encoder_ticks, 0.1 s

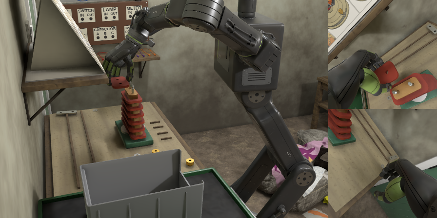R joints 100 64 -107 115 78 -46 21, 475 -217 118, 0 -1 -100, 82 58 0, 42, tips 15 18 125, 21 74 125, 4 75 126, -13 76 122, -27 77 110. L joints 127 34 -116 112 79 -72 88, 495 120 240, -1 0 -100, -99 -16 1, 50, tips 16 -15 124, 21 -80 126, 4 -80 125, -13 -80 121, -28 -84 109. Torso joints 462. Base. Camera 472 1288 630, -10 -91 -40, -99 12 -1
3186,2780,831,3357,2931,1528,2284,42,15,18,125,21,74,125,4,75,126,-13,76,122,-27,77,110,3490,2429,732,3324,2948,1233,3054,50,16,-15,124,21,-80,126,4,-80,125,-13,-80,121,-28,-84,109,462,0,0,2048

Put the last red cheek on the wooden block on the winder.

3185,2780,831,3357,2931,1528,2284,42,15,18,125,21,75,125,4,75,126,-13,76,122,-27,77,110,3491,2424,735,3331,2949,1228,3065,35,16,-41,119,21,-65,124,5,-73,124,-13,-76,121,-28,-83,109,462,0,0,2048
